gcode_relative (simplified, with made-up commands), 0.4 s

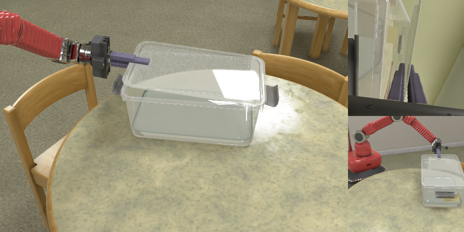R 337 -698 206, -61 -78 -10, -7 -8 99, 7. Camera -633 -262 850, 68 -38 -63, -49 -87 -2

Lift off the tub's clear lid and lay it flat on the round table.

G91 G1 X-4.8 Y1.9 Z30.0 A-0.3 B0.3 C0.0 S0.0
